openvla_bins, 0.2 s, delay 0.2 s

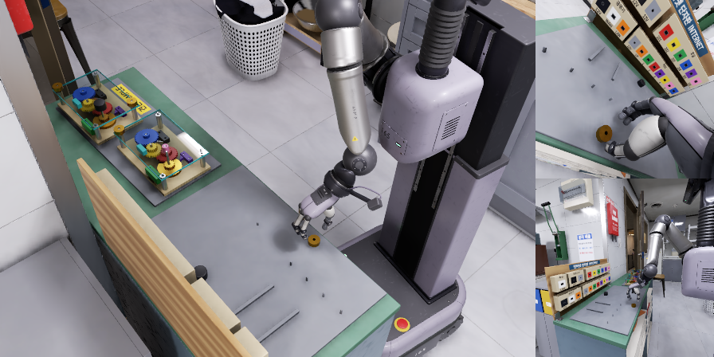R 104 114 1248, 0 67 74, -92 28 -26, 39, tips 12 13 105, 20 65 106, 5 65 106, -8 34 55. Base. Camera 1054, 0 -68 -74

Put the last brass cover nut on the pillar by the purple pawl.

128 128 128 128 128 128 124 128 128 128 128 128 128 128 128 128 128 128 128 128 128 128
